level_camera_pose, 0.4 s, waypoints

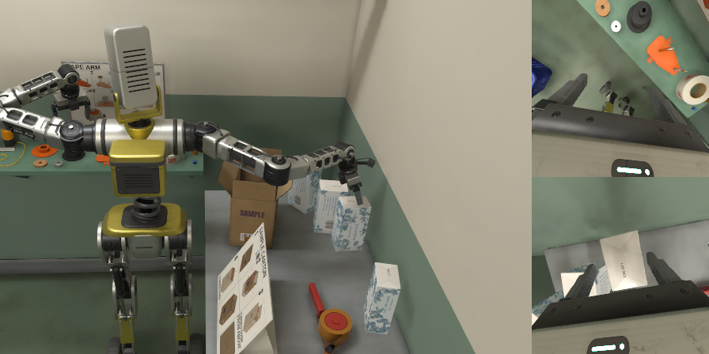R 419 1147 1600, 37 93 5, 15 0 -99, 88. L -692 1015 1815, -12 98 16, 80 0 60, 110. Base. Camera 1400, 4 56 83, 100 -7 0
R605787650537593505515500401088 L327754704488598516580500560110 B500500500

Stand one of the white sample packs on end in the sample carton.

R605800650537593506516500401088
